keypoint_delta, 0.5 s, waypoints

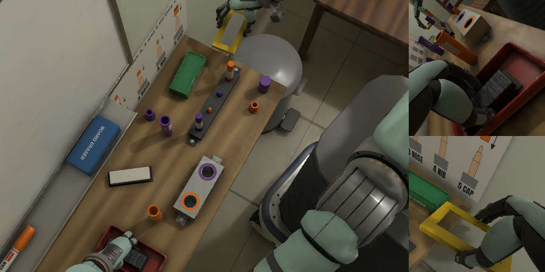R 75 1174 658, -16 93 -34, -92 -2 38, 54, tips 12 10 104, 17 77 107, 3 76 105. L -178 1213 112, -1 100 1, -50 1 -86, 28, tips 13 -19 105, 18 -61 105, 3 -59 105. Base. Camera 1234, 0 95 31, 100 0 0

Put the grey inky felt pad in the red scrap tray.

R500500500486500506513500494t501519497i500492501m501489499 L500482501498500494503500506t500504500i500500500m501495500 B500500500
